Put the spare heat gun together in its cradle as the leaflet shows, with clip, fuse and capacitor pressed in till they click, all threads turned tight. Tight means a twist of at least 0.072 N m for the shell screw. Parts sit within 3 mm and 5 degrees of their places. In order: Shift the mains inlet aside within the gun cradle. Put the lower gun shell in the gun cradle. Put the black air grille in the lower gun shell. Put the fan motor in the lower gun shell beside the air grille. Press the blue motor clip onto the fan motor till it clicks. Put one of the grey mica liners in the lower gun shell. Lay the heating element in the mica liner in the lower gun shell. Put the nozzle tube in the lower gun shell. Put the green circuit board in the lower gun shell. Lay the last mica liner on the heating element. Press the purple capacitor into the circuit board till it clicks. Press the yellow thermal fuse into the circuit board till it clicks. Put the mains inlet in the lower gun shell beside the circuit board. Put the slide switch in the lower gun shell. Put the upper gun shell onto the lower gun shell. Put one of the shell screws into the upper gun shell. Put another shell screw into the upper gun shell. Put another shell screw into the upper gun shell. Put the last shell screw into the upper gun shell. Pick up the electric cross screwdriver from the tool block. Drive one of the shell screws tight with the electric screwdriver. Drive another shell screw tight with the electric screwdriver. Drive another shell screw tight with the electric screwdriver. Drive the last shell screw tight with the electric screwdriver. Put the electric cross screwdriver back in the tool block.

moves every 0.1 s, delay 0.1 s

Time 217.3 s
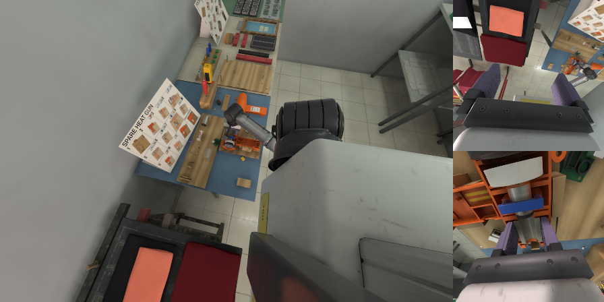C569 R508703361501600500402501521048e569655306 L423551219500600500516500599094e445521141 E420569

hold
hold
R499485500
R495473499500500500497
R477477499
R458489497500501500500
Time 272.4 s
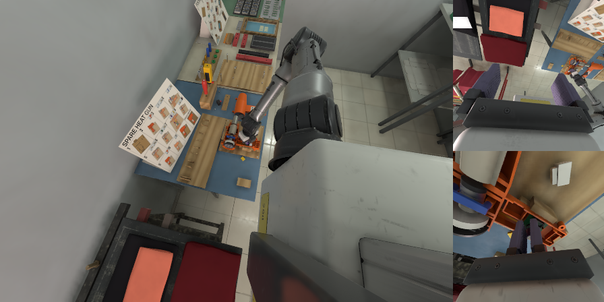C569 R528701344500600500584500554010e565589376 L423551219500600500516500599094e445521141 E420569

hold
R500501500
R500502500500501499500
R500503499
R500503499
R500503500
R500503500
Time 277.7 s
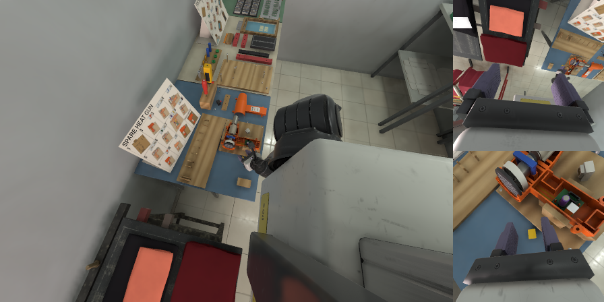C569 R523702323453564561579500561044e592625341 L423551219500600500516500599094e445521141 E420569

R501507500500500500479
R501514500
R500515500
R500514500
R500513500
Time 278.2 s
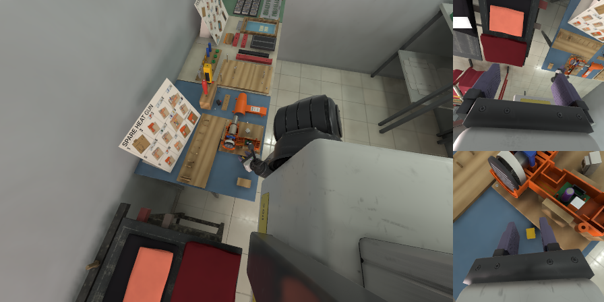C569 R523707323453564561579500561035e591627339 L423551219500600500516500599094e445521141 E420569

R500511499
R500507500
R501505500
hold
hold
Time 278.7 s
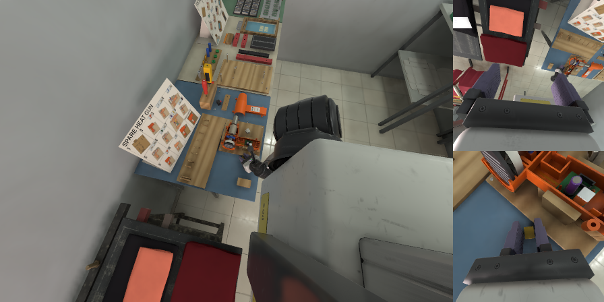C569 R523712323453564561579500561023e591629337 L423551219500600500516500599094e445521141 E420569

R499500500500501500477
hold
R500500500
hold
hold
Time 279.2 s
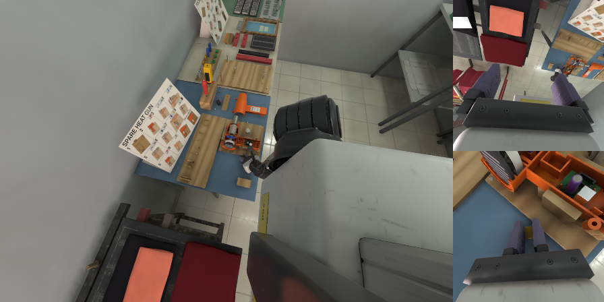C569 R523712323454564561580500560017e590630337 L423551219500600500516500599094e445521141 E420569

hold
R500491500
R500481500500500499500
R502473504497502496500e502484518
R503469508493506493500e500479524
R506476514487511489500
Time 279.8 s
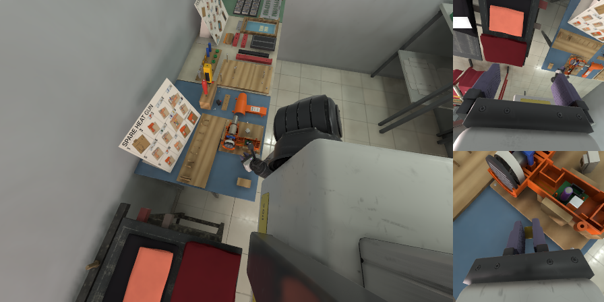C569 R523705323456567560580499559017e591626341 L423551218500600500516500599094e445521141 E420569

R509486517482514484500
R509490519480516483500
R509488519479517483500
R510488520478517485500
R510488520477518487500
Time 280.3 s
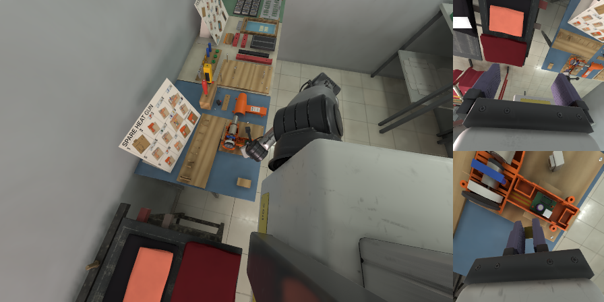C569 R528696332492591541592491538017e586612357 L423551219500600500516500599094e445521141 E420569

R509491521476518490500
R508495520475518494500e476450530
R505500517478516498500
R503503513481513500500e503481504
R502504512482512502500e531504484
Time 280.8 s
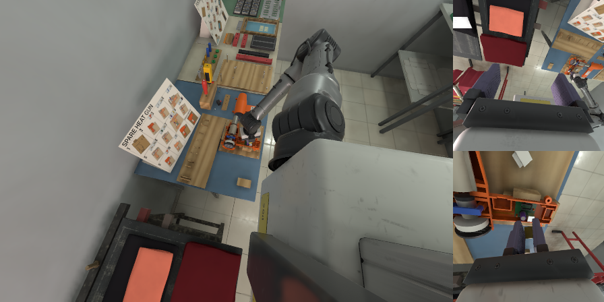C569 R532691342513599497598487513017e574587374 L423551219500600500516500599094e445521141 E420569

R505505513479514504500e543517473
R505504516476515505500e541525468
R503503516475515507500e535536463
R501503513475514509500e526544460
R501508509480511508500e511539471
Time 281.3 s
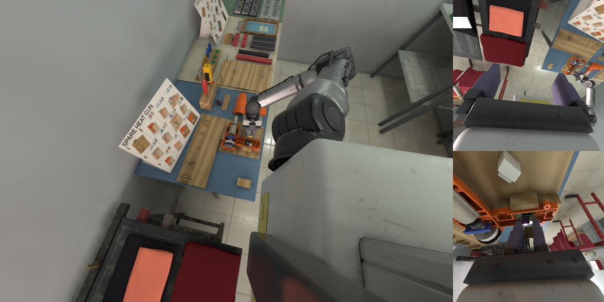C569 R534694350500590456599495490017e593597360 L423551219500600500516500599094e445521141 E420569

R500512507486507505500
R500514505493504502500
R500513501
R500510499
R500506500
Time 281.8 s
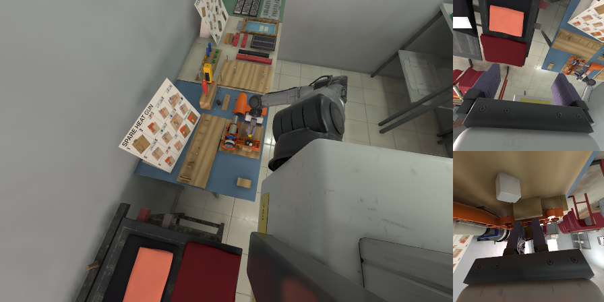C569 R534699354486576437598500478017e594611351 L423551219500600500516500599094e445521141 E420569

R500503501
hold
hold
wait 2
R500502500499500500500
R500504499
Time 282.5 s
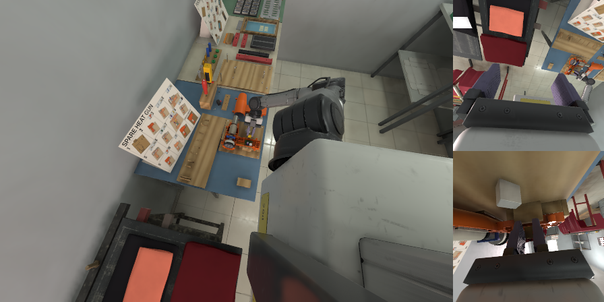C569 R534701354486577438598500478017e593612351 L423551219500600500516500599094e445521141 E420569

R500504499
R500503500
R500502501
R500502500
hold
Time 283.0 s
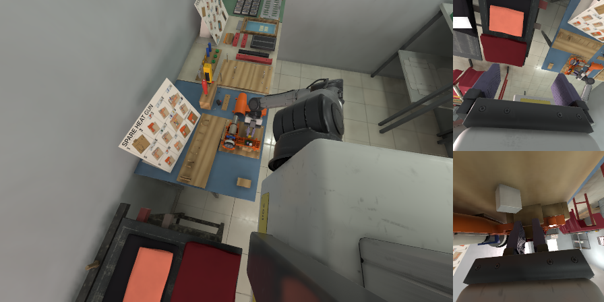C569 R534703354486576437598500478017e593613351 L423551219500600500516500599094e445521141 E420569

hold
hold
R500500500500500500510
R500500500500500500509
hold
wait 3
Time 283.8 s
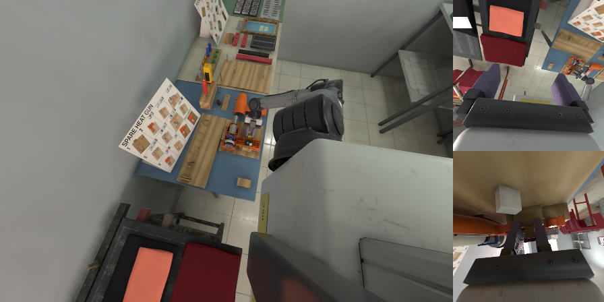C569 R534703354486576437598500478026e592614351 L423551219500600500516500599094e445521141 E420569

hold
hold
R500489500
R500478500501499500518
R501474500508499498500
R500475499515500496500e521481493
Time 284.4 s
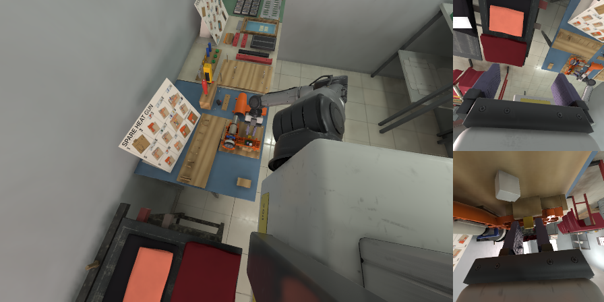C569 R534697354487578439598500479026e594610351 L423551219500600500516500599094e445521141 E420569

R500485497523500495500e524498477
R500496497529500493500e522512467
R499500498530500493500e516520465
R499500500526500495500e511518471
R499499500520500496500
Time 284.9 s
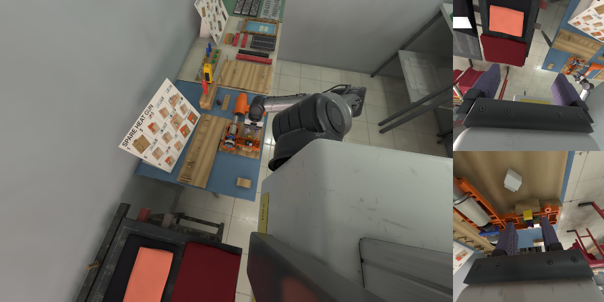C569 R534692353496598481598500479044e605610340 L423551219500600500516500599094e445521141 E420569

R500499500513500497500
R500500500508500498500
R500500500504500499500
hold
hold
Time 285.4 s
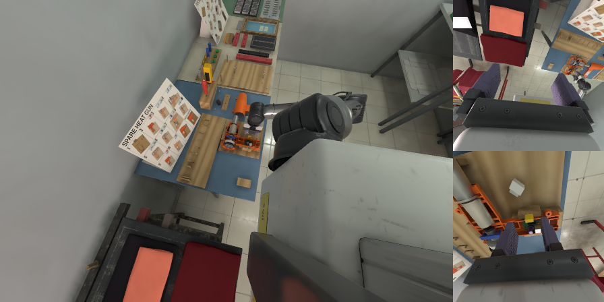C569 R534691353500600500598500478044e607613335 L423551219500600500516500599094e445521141 E420569

hold
R500509500500498500484
R500517501501497500500
R500517501
R500513500500499500500
R500511500
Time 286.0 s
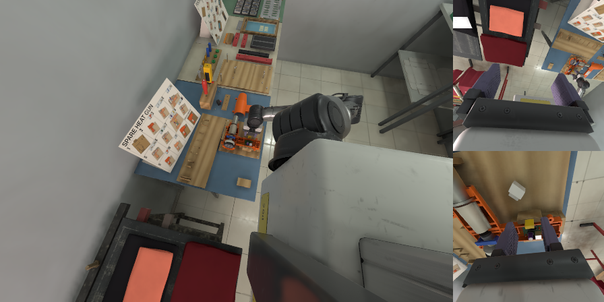C569 R534697353500600500598500481041e605615335 L423551219500600500516500599094e445521141 E420569

R500510500
R500507500e498506496
R500505500
hold
hold
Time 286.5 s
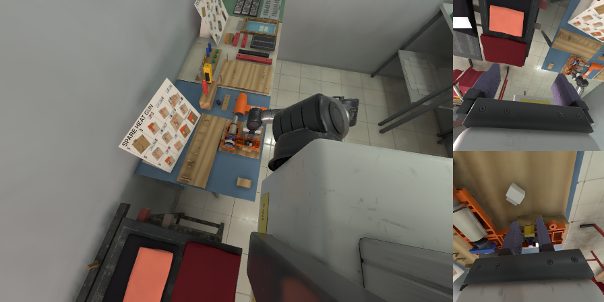C569 R534701353500600500598500482028e604618334 L423551219500600500516500599094e445521141 E420569

R500500500500500500472
hold
hold
hold
hold
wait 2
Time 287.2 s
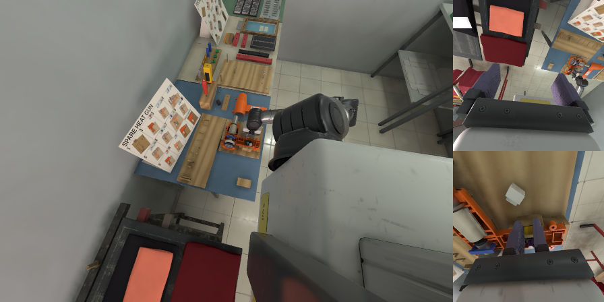C569 R534702353500600500598500482018e604618334 L423551219500600500516500599094e445521141 E420569

hold
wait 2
R500491500
R500484498
R500487490500503500500
R499495483500506500500
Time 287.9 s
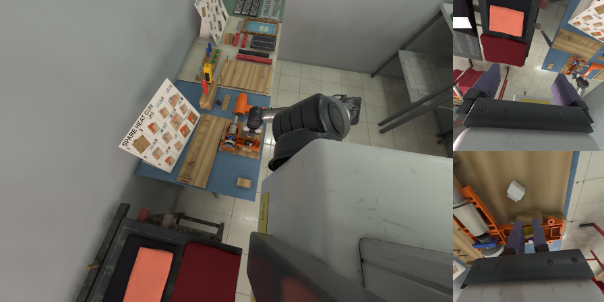C569 R534697352500600500598500481018e605616334 L423551219500600500516500599094e445521141 E420569

R499503485
R499508494
R499508500
R500506500
hold
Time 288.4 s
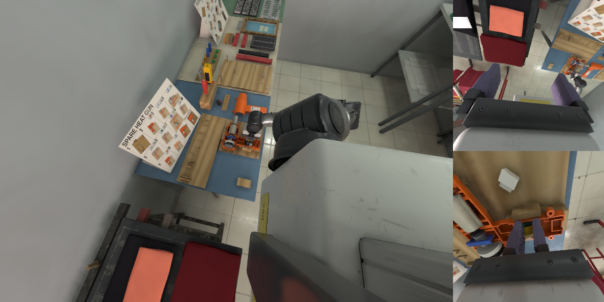C569 R533699347500600500597500476018e606619331 L423551219500600500516500599094e445521141 E420569

hold
hold
R500501500500501500500
R500503500
R500505500500501500500
R500505500
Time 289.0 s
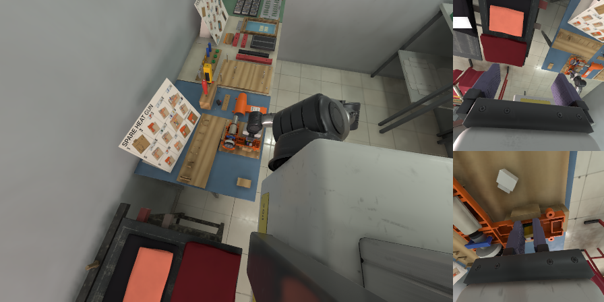C569 R533700347500600500597500476018e605619331 L423551219500600500516500599094e445521141 E420569

R500504500
R500504500
R500505500
R500500500
hold
hold
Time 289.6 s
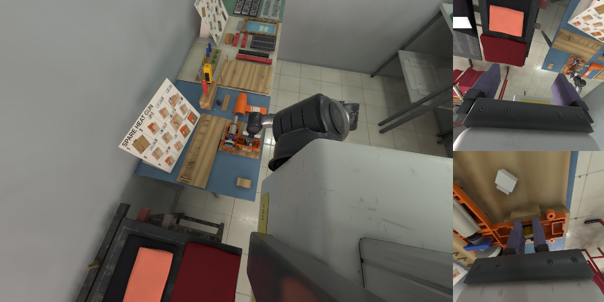C569 R533701347500600500597500475018e605620331 L423551219500600500516500599094e445521141 E420569

hold
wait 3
R500499501
R499498501
R499498501499500500500
hold
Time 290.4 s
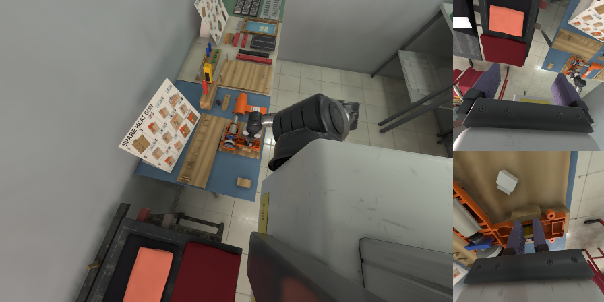C569 R533701348500600500597500475018e605619331 L423551219500600500516500599094e445521141 E420569

R500499501
R500500501500499500500
hold
R500500500
hold
R500502500
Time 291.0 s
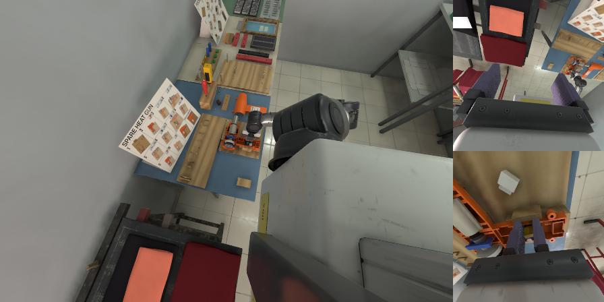C569 R533701348500600499597500476018e605619332 L423551219500600500516500599094e445521141 E420569

R500503500
R500504500
R500503500
R500504500
R500505500
R500500500500500500500
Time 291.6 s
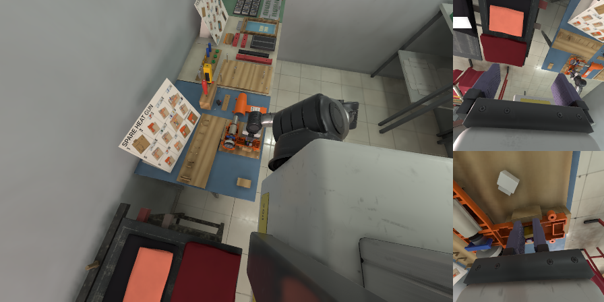C569 R533701348500600499597500476018e605619332 L423551219500600500516500599094e445521141 E420569

hold
hold
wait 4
R500501499
R500502500
R500503500
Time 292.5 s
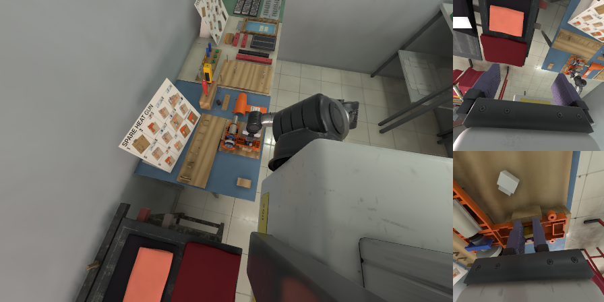C569 R533701348500600499597500476018e605619332 L423551219500600500516500599094e445521141 E420569

hold
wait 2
R501502499
hold
R499503499
hold
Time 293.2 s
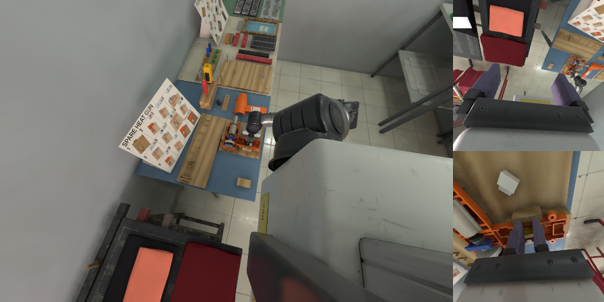C569 R533701348500600499597500476018e605619332 L423551219500600500516500599094e445521141 E420569

R500503500
hold
R500502501
hold
R501503501
R502503500
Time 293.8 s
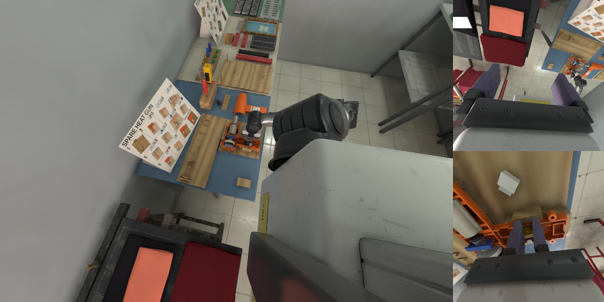C569 R533701348500600499597500476018e605619332 L423551219500600500516500599094e445521141 E420569

hold
R503502499
R503502498
R502503498
R500503497
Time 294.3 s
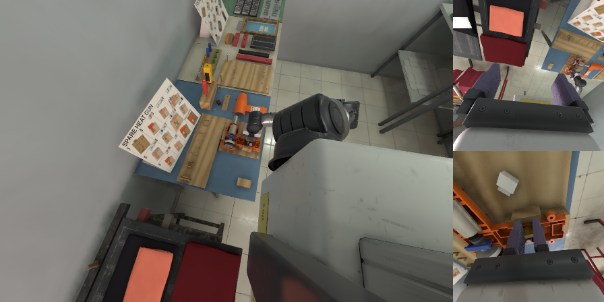C569 R534701348500600499597500476018e605619332 L423551219500600500516500599094e445521141 E420569

R499503497
R498503497
hold
R498503498
R497503499
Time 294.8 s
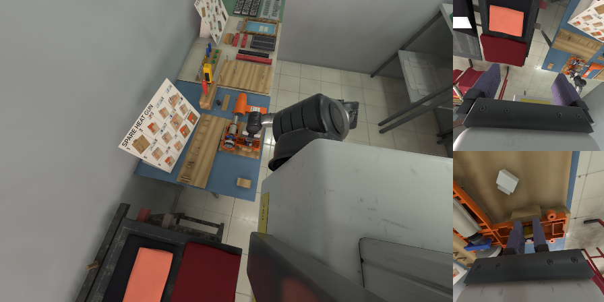C569 R533701348500600499597500476018e605619332 L423551219500600500516500599094e445521141 E420569

R497503501
R497503501
R498502502
R499502503
hold
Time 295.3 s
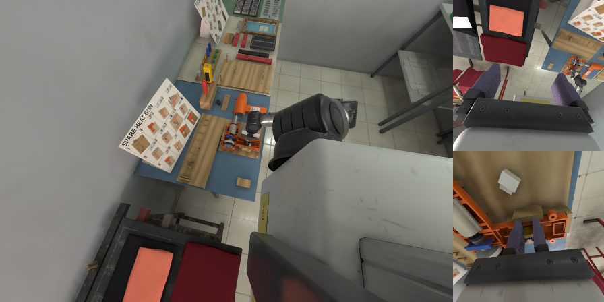C569 R532701348500600499597500476018e604619333 L423551219500600500516500599094e445521141 E420569

R501503502
R503503502
R504502501
R504502500
R504503498
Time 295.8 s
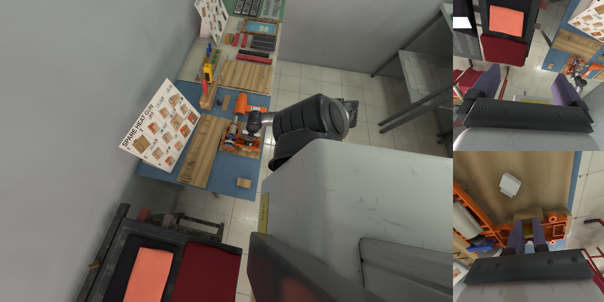C569 R533701349500600499597500476017e604619333 L423551219500600500516500599094e445521141 E420569

R504503498
R504503497
R503503496
hold
R502503495
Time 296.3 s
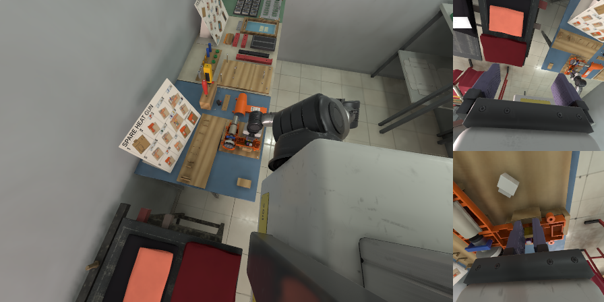C569 R534702349499600500597501476017e605618332 L423551219500600500516500599094e445521141 E420569

R503503494
R502503494
hold
hold
R501504497
R500504497
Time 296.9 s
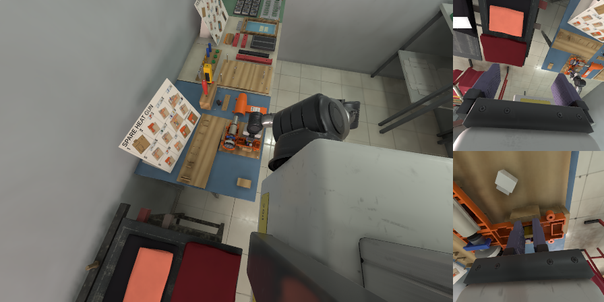C569 R534702347499600500597500476017e605619331 L423551219500600500516500599094e445521141 E420569

R499503497
hold
R497503497
R496503498
R495503498
R496503499
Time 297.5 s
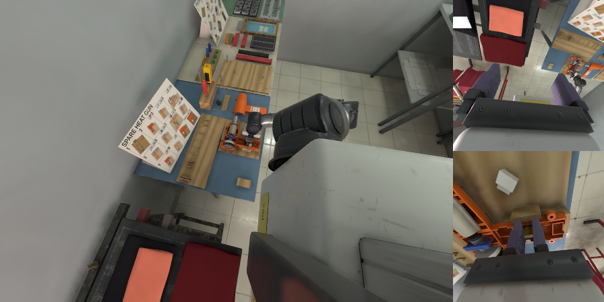C569 R533701347500600499597500476017e604619332 L423551219500600500516500599094e445521141 E420569

R497503500
R498503502
hold
R497502504
R498502505
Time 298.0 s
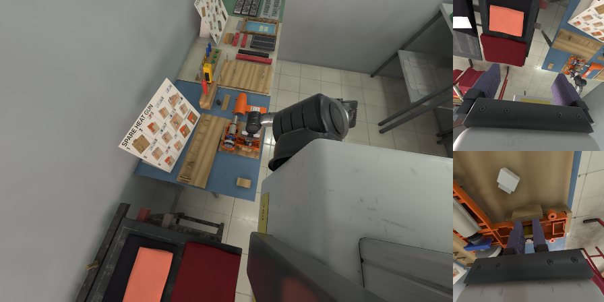C569 R533702348500600498597499476017e604619333 L423551219500600500516500599094e445521141 E420569

R498502505
R499502505
hold
hold
R501502500
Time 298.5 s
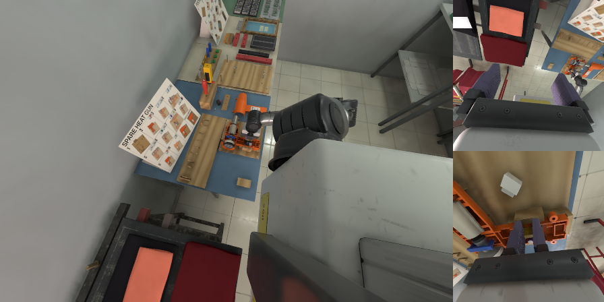C569 R532701349500600499597500476017e604619334 L423551219500600500516500599094e445521141 E420569

R503502499
R504502498
R505503497
R504503496
R503503496
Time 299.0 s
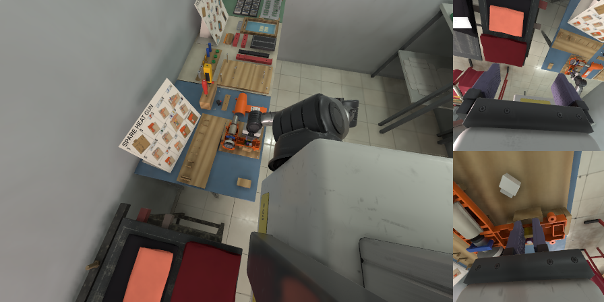C569 R533702349500600499597500476017e605618333 L423551219500600500516500599094e445521141 E420569

R503503495
R502503495
R500503495
hold
R499503497
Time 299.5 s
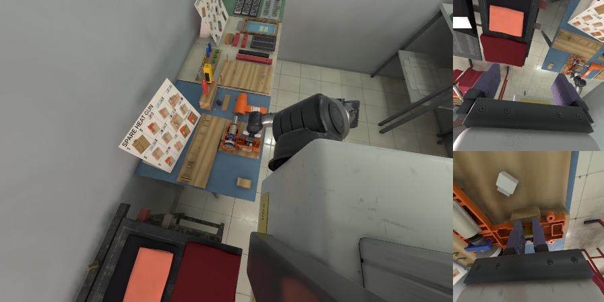C569 R534702348500600500597500476017e605618332 L423551219500600500516500599094e445521141 E420569

R499503498
R498503500
R498503500500502500500
hold
R499503500
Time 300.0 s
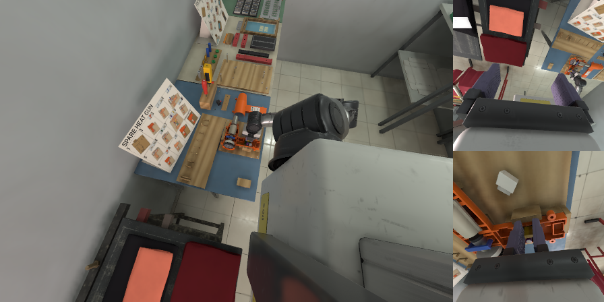C569 R533702348500600499597500474017e604619332 L423551219500600500516500599094e445521141 E420569

R499502501500498500500
R499502501500496500500
R499502501500498500500
R500503500500502500500
R501502500501504500500
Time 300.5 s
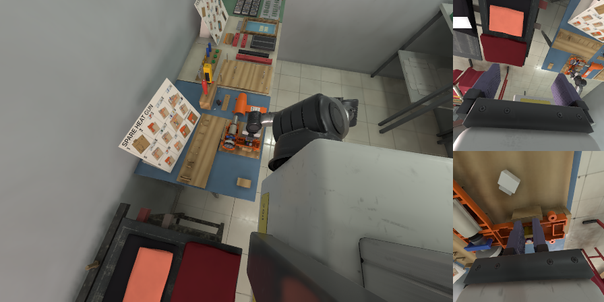C569 R533702348500600499597500477017e604618333 L423551219500600500516500599094e445521141 E420569

R500502501
R500503500500499500500
R501502500500496500500
hold
R501503500500501500500
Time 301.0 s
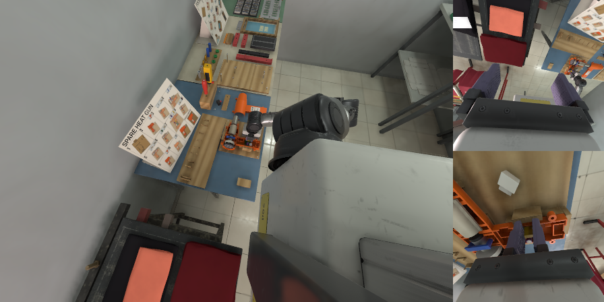C569 R533702348500600499597500477017e604618333 L423551219500600500516500599094e445521141 E420569

R501503499500504500500
hold
R501502498500499500500
R500503498500497500500
R500503498500497500500
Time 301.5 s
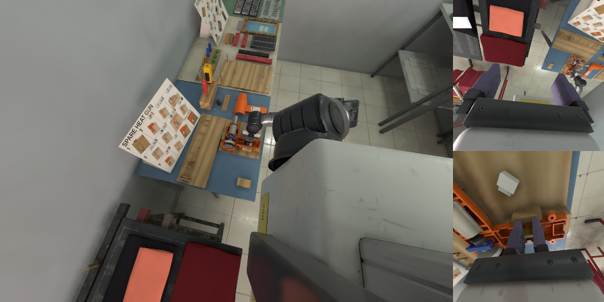C569 R533702348500600499597500476017e605618333 L423551219500600500516500599094e445521141 E420569

R500503498500500500500
R499502498500503500500
R499503499500503500500
R500503499500500500500
R500503500500498500500
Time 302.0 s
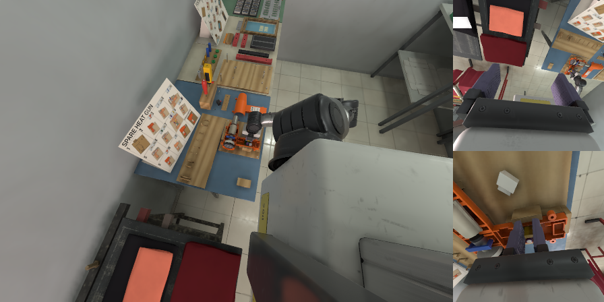C569 R533702348500600499597500475017e604619333 L423551219500600500516500599094e445521141 E420569

R500502501500497500500
R500502501500499500500
R501503501500503500500
R502503501501504500500
R502502500501501500500
